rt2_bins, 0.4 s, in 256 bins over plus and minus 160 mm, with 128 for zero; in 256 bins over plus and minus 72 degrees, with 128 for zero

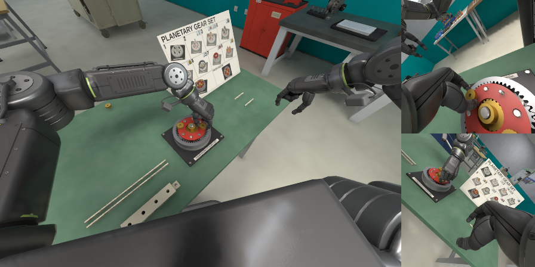R 352 -341 182, 1 0 -100, 82 58 1, 25, tips 12 13 105, 12 66 106, 5 36 62, -9 33 55, -18 33 50. L 409 -90 81, 0 0 -100, 53 85 1, 11, tips 14 -23 105, 13 -55 105, 5 -37 53, -8 -34 48, -18 -34 43. Base. Head -13 57. Camera 122 -17 485, 53 -12 -84, -22 -98 0

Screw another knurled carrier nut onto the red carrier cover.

0 128 128 128 128 128 128 175 128 128 128 128 128 128 128 128 128 128 128 128 128 128 128 128 128 128 128 127 134 255 127 140 132 127 118 132 128 128 128 128 128 128 128 128 128 128 128 128 128 128
